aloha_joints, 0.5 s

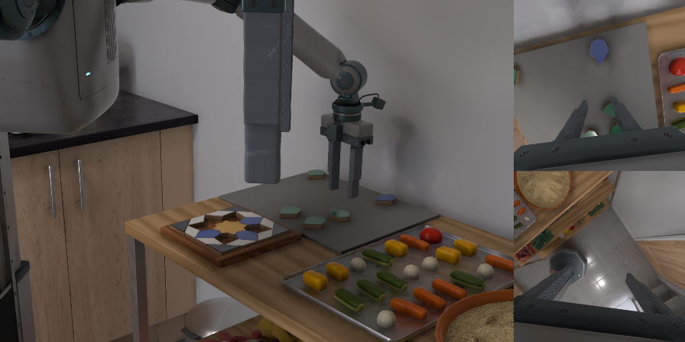R joints -2 120 8 125 118 -78 34, 404 -446 1332, 0 0 -100, 0 -100 0, 128. L joints 73 72 -108 86 87 -55 56, 497 593 924, 0 -1 -100, 65 -76 1, 56. Torso joints 916. Base. Camera 445 -994 1487, -9 94 -32, 100 10 1
[1.279, 1.262, -1.890, 1.501, 1.524, -0.968, 0.969, 0.44, -0.034, 2.088, 0.142, 2.173, 2.058, -1.362, 0.597, 1.00, 0.916, 0.000, 0.000, 0.000]

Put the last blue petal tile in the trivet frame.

[1.202, 0.982, -1.769, 0.834, 1.770, -1.058, 0.482, 0.44, -0.029, 2.086, 0.140, 2.176, 2.058, -1.364, 0.598, 1.00, 0.916, 0.000, 0.000, 0.000]
